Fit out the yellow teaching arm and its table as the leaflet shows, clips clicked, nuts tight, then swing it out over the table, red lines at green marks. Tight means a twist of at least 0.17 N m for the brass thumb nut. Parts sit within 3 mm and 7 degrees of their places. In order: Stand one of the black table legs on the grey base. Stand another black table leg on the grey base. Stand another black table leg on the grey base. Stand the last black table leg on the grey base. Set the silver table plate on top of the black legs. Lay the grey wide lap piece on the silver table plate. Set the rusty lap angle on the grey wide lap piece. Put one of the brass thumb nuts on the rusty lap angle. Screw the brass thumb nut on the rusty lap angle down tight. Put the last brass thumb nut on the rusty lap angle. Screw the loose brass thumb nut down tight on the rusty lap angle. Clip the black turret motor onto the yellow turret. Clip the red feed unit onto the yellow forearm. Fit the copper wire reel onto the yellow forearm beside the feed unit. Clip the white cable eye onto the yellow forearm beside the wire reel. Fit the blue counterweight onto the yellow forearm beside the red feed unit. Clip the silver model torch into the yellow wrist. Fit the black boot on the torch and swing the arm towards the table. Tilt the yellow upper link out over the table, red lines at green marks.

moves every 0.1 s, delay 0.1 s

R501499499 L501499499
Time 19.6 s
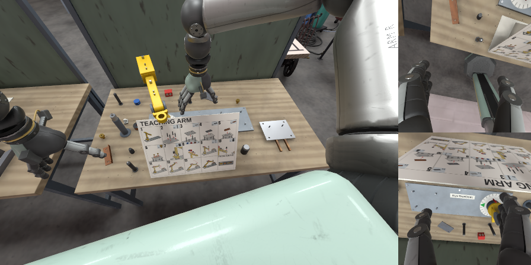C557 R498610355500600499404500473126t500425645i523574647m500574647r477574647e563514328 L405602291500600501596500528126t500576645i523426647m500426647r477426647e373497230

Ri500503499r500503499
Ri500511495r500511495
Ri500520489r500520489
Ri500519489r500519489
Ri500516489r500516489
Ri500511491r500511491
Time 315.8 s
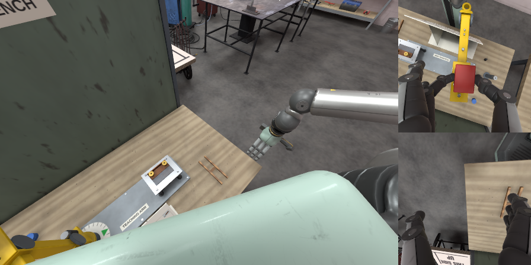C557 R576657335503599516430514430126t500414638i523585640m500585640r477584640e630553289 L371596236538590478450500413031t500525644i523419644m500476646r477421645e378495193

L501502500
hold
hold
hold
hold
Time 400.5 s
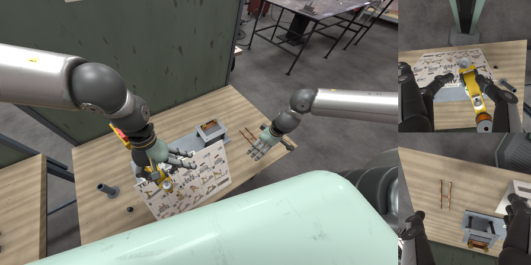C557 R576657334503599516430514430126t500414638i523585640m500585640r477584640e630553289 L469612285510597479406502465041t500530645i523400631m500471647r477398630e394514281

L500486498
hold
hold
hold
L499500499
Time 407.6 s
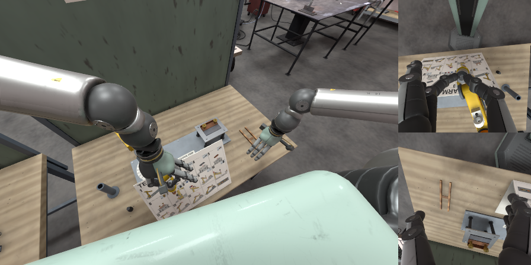C557 R576657335503599516430514430126t500414638i523585640m500585640r477584640e629553290 L472620280511597478406502465010t500507644i523415642m500480647r477415643e396519286

L497496500
L497496500
L497495500
L497494500
L498494499t500478486m500541476
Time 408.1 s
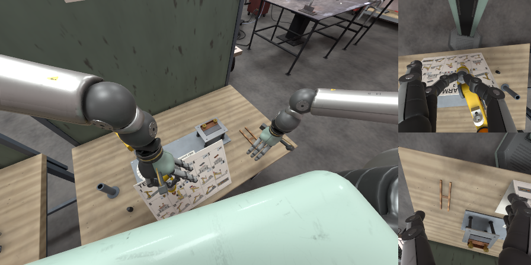C557 R576657334503599516430514430126t500414638i523585640m500585640r477584640e630553290 L472619280510597478406502465010t500507644i523415642m500480647r477415643e397518286

L498494499t500477486m500542475r500499499
Lt500476485m500544473
Lr500500499
Lr500502501
Lr500504502
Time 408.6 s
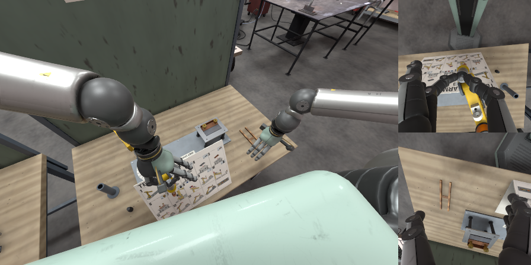C557 R576657334503599516430514430126t500414638i523585640m500585640r477584640e630553289 L472617280510597478406502465010t500507644i523415642m500480647r477416642e396517285

Lr500505502
hold
Lr500503501
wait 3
L499502497
L500504496
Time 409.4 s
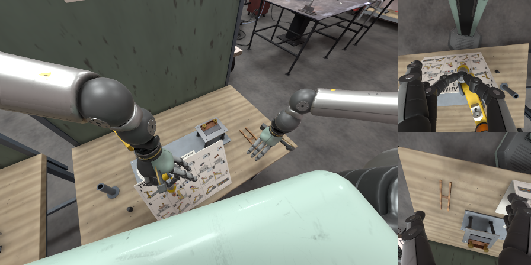C557 R576657334503599516430514430126t500414638i523585640m500585640r477584640e630553289 L472617280510597479406502465010t500507644i523415642m500480647r477421645e396517285

L500506496
L500505496t500478487m500541477r500501501
L500503496t500486492i500496497m500532484r500495498
Lt500501498i500491494m500515494r500484491
Lt500512501i500485489m500501499r500483490
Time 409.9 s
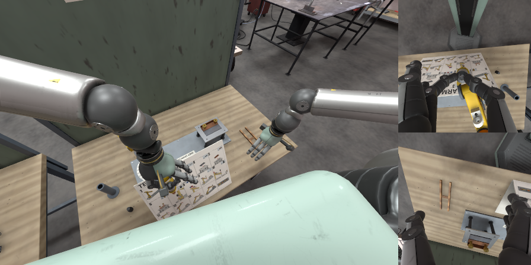C557 R576657334503599516430514430126t500414638i523585640m500585640r477584640e630553289 L473620278510597479406502465010t500508644i523413641m500481647r477419644e398518286

Lt500514501i500486489m500499500r500485490
Lt500513501i500491493m500497500r500490492
Lt500506501r500493494
Lt500502500m500499500
L500498499t500501500m500498500
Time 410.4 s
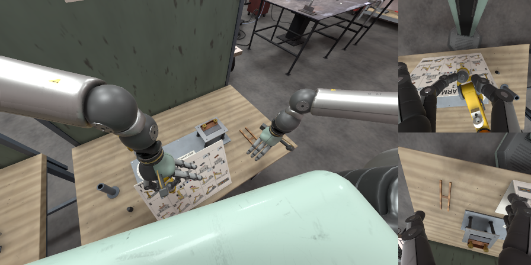C557 R576657334503599516430514430126t500414638i523585640m500585640r477584640e630553289 L473620278510597479406502465025t500522645i523398629m500480647r477400631e398519286

L500492498t500504500m500495500
L500486498t500508500m500492500
L498483500t500510500m500491500
L496482503e497487490
L494480508
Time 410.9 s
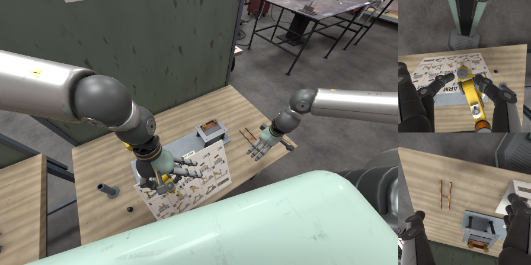C557 R576657334503599516430514430126t500414638i523585640m500585640r477584640e630553289 L472614279510597479406502465041t500530645i523398629m500471647r477398630e397516284

L492481511t500502500
L492482511
L493484509
L496490505
hold
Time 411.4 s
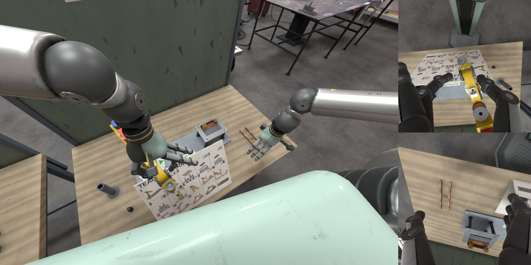C557 R576657334503599516430514430126t500414638i523585640m500585640r477584640e630553289 L469604285510597479406502465046t500533645i523398629m500469647r477398630e393510278

hold
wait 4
Ri500499500
Rt500503502i500497502m500497502r500497502
Rt500507504i500493504m500493504r500493504
Rt500509506i500491506m500491506r500491506
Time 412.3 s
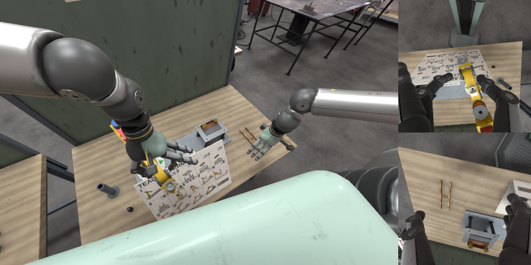C557 R576657334503599516430514430126t500414639i523584641m500584641r477584641e630553289 L469604285510597478406502465046t500533645i523398629m500469647r477398630e393509278

Rt500508505i500492505m500492505r500492505
Rr500495503
hold
Rt500502501i500499500
hold
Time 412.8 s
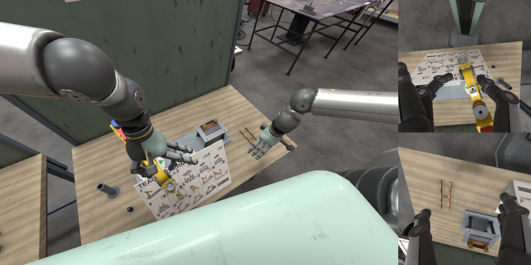C557 R576657334503599516430514430126t500423645i523574647m500574647r477574647e630553289 L469604285510597478406502465046t500533645i523398629m500469647r477398630e393509278

R496492500500499501500t500504500i500497500m500496500r500496500
R491479503499498502500t500507500i500493500m500493500r500493500
R481469506497494505500t500510500i500491500m500491500r500491500
R466466509494490509500t500510500i500490500m500490500r500490500
R455468511492487512500t500509500i500490500m500490500r500490500
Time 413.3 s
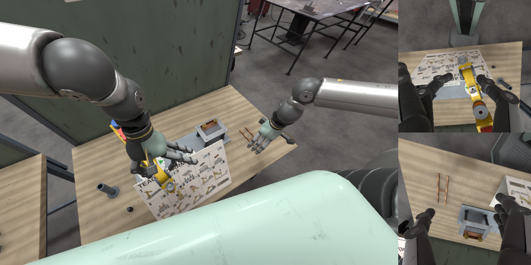C557 R570647337496599513434507425115t500433645i523565647m500565647r477565647e630551289 L469604285510597478406502465046t500533645i523398629m500469647r477398630e393509278

R449471509491485514500t500507499i500490499m500490499r500489499
R447477505492484516500t500506499i500490499m500490499r500489499
R445480502494483519500t500506500i500490500m500490500r500489500
R444483499495481521500t500507500i500489500m500489500r500490500
R445486497497481521500t500508500i500494500m500495500r500494500
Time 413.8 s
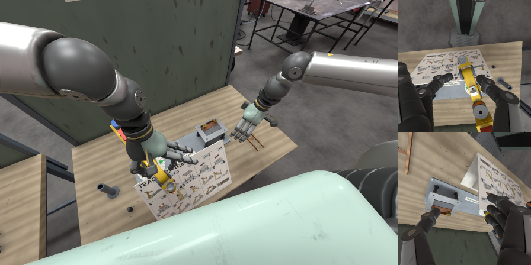C557 R541634340466594493461479410089t500443645i523549647m500549647r477548646e623546301 L469604285510597478406502465046t500533645i523398629m500469647r477398630e394509277

R442489496498481522500t500509500i500495500m500495500r500495500
R442492496499481523500t500510500i500496500m500496500r500496500
R441494495500480524500t500503500i500499500m500499500r500499500e477507524 L498500499
R441496495501480524500t500503500i500496500m500497500r500496500
R441498494502481522500t500499500i500498500m500499500r500499500
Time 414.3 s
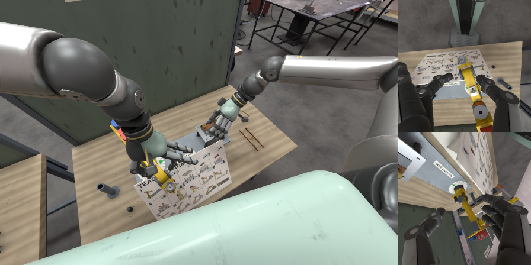C557 R509628338437572472508470405073t500452645i523543646m500543647r477542646e613548312 L469604285510597479406502465046t500533645i523398629m500469647r477398630e394509278

R441501493504481522500t500503500m500498500
R440503494505482521500t500505500
R439505495506483519500
R440507496507484516500i500498500m500498500r500498500e445517524
R440510496508485514500t500509499i500494500m500494500r500494500e440515521
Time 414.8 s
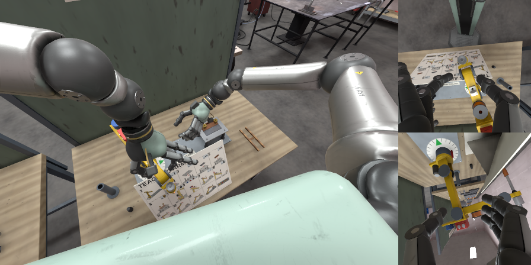C557 R476629336428549452550488414067t500456645i523541647m500541647r477541646e591557327 L469604285510597479406502465046t500533645i523398629m500469647r477398630e394509277

R442513496508486512500t500501500i500499500m500499500r500499500
R445516497508489510500i500502500m500502500r500502500
R450517495507491508500m500503500
R459516493505494505500
R471514492502497502500
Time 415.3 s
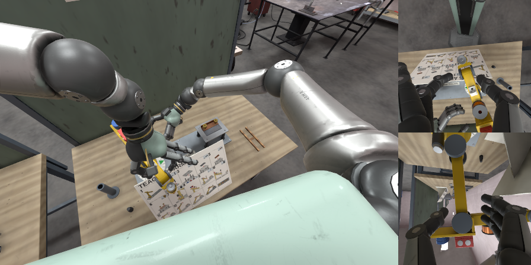C557 R447637334432542441569510428064t500458645i523540647m500540647r477540646e559566335 L469604285510597479406502465046t500533645i523398629m500469647r477398630e394509277

R481511490
R489506491
hold
R500500499
hold
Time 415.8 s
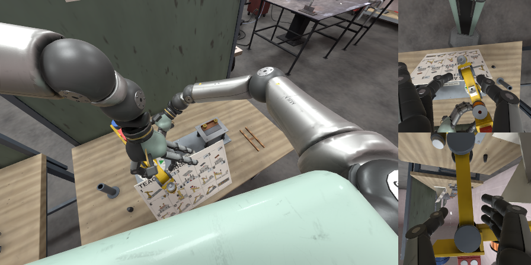C557 R439641331432542440570511429065t500458645i523540647m500541647r477541646e549570334 L469604285510597479406502465046t500533645i523398629m500469647r477398630e394509278

hold
hold
hold
R501499498
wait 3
R496503494t500503500i500496500m500496500r500496500
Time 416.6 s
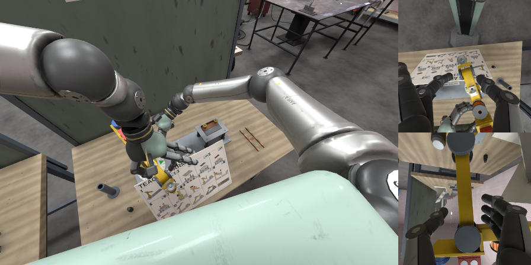C557 R439641331432542440570511429065t500458645i523540647m500541647r477541646e549570334 L469604285510597479406502465046t500533645i523398629m500469647r477398630e394509277

R491506489t500505500i500495500m500495500r500495500
R489507487i500495500m500495500r500495500
R490506488500501500500t500504499i500498500m500498500r500498500
R490506487t500512497i500494499m500494499r500494499
R491506488t500502500i500499500m500499500r500499500
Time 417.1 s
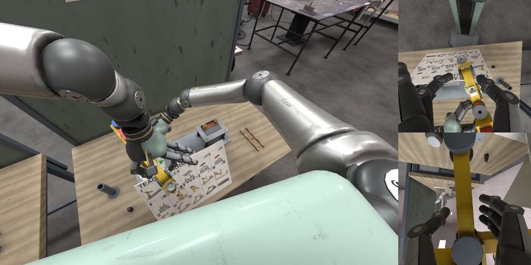C557 R435644327432542440569511429056t500462645i523536647m500536647r477536646e546573333 L469604285510597479406502465046t500533645i523398629m500469647r477398630e394509277

R495503493t500499500
Rt500496501
hold
Rt500504500i500496500m500496500r500497500
Rt500505500i500495500m500495500r500495500
Ri500495500m500495500
